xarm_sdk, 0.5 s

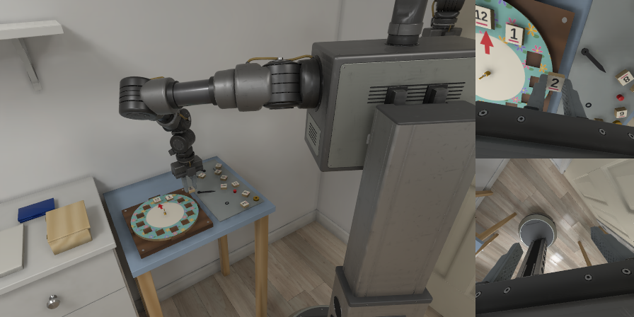R 453 -358 487, 0 0 -100, 0 -100 0, 110. L 324 563 84, 0 0 -100, 51 -86 0, 25. Camera -621 376 755, 86 -1 -50, -3 -100 -4
right.set_servo_cartesian([453.3, -357.7, 487.2, -180.0, 0.0, 0.0])
right.set_gripper_position(850)
left.set_servo_cartesian([324.3, 562.5, 83.9, 179.7, 0.1, 30.9])
left.set_gripper_position(192)

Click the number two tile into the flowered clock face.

right.set_servo_cartesian([453.5, -357.8, 487.1, -180.0, 0.0, 0.0])
left.set_servo_cartesian([315.1, 607.1, 59.6, 180.0, -0.2, 30.2])
left.set_gripper_position(0)
